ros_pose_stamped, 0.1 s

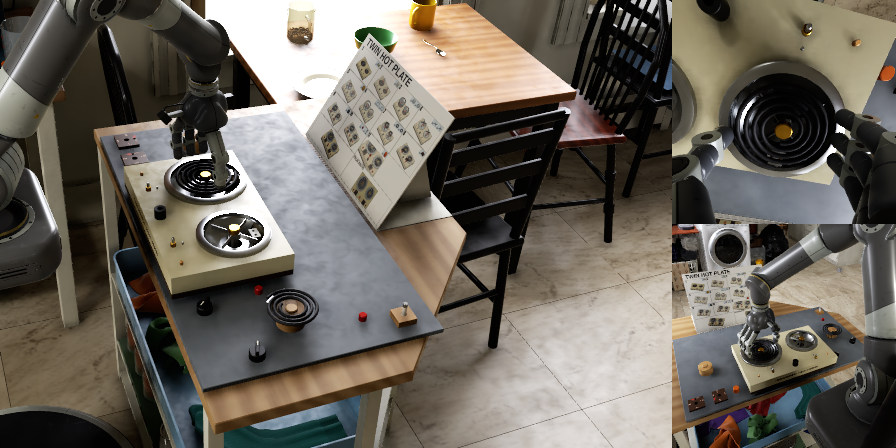R 513 145 980, 0 0 -100, -11 99 0, 117, tips 0 -73 176, 30 67 178, 0 68 178, -30 68 178. Base. Camera -41 -1405 2050, 40 70 -59, 89 -45 8
pose: {position: {x: 0.5129, y: 0.1448, z: 0.9800}, orientation: {x: -0.053, y: 0.999, z: 0.000, w: 0.002}}
gripper: {position: 0.1172}
thumb: {thumb_x: 0.0000, thumb_y: -0.0729, thumb_z: 0.1763}
index: {index_x: 0.0303, index_y: 0.0674, index_z: 0.1784}
middle: {middle_x: 0.0000, middle_y: 0.0676, middle_z: 0.1781}
ring: {ring_x: -0.0303, ring_y: 0.0675, ring_z: 0.1781}
base: {forward: 0.0000, left: 0.0000, turn_left: 0.000}

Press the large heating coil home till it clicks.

pose: {position: {x: 0.5130, y: 0.1449, z: 0.9801}, orientation: {x: -0.053, y: 0.999, z: 0.000, w: 0.002}}
gripper: {position: 0.1057}
thumb: {thumb_x: 0.0000, thumb_y: -0.0649, thumb_z: 0.1763}
index: {index_x: 0.0303, index_y: 0.0634, index_z: 0.1784}
middle: {middle_x: 0.0000, middle_y: 0.0626, middle_z: 0.1780}
ring: {ring_x: -0.0303, ring_y: 0.0625, ring_z: 0.1781}
